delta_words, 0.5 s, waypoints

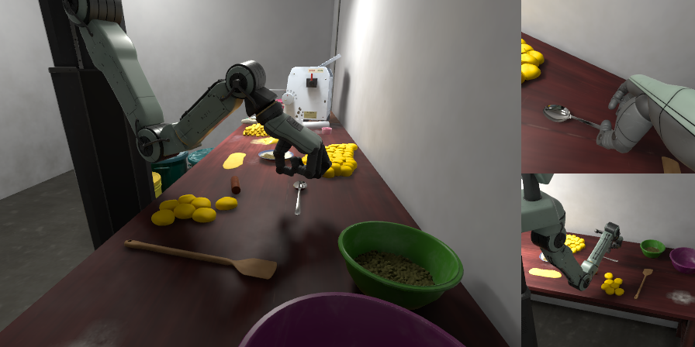R 95 242 626, 2 99 13, 94 3 -35, 16, tips 22 32 129, 23 81 130, 8 52 89, -13 48 79. Camera 316, 0 34 94, 100 1 0

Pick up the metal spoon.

R down 24 open 1t500500500i500500500m500500500r500500500
